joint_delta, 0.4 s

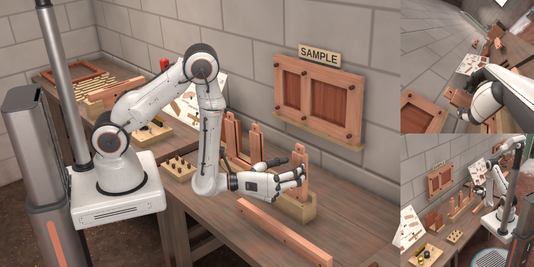R joints 12 51 138 46 -121 132, 619 -90 227, 94 35 -1, 35 -94 0, 55, tips 21 28 176, 34 104 178, 9 104 178, -14 60 81, -32 59 73. Torso joints 561. Base. Camera 100 -1293 1044, 16 87 -46, 97 -23 -10

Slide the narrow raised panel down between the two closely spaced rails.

R605495550301439459509t500496500i500505500m500505500r500496509l501497509 B500500500
